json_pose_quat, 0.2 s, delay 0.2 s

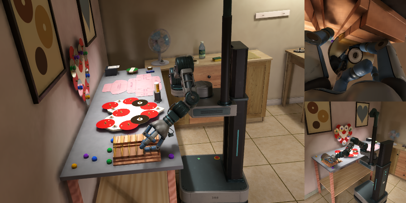R 420 566 61, 77 35 -54, -9 89 45, 131, tips 0 -75 157, 29 0 158, 0 75 158, 24 0 98. Base. Camera 240 1659 793, 9 -91 -41, -99 -6 -9
{"arm": {"position": [0.420, 0.566, 0.061], "rotation": [0.422, 0.061, 0.875, 0.230], "gripper": 0.131, "thumb": [0.000, -0.075, 0.157], "index": [0.029, 0.000, 0.158], "middle": [0.000, 0.075, 0.158], "ring": [0.024, 0.000, 0.098]}, "base": [0.000, 0.000, 0.000]}

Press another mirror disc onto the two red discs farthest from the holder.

{"arm": {"position": [0.420, 0.566, 0.062], "rotation": [0.421, 0.061, 0.875, 0.231], "gripper": 0.115, "thumb": [0.000, -0.065, 0.158], "index": [0.028, 0.000, 0.158], "middle": [0.000, 0.068, 0.159]}}
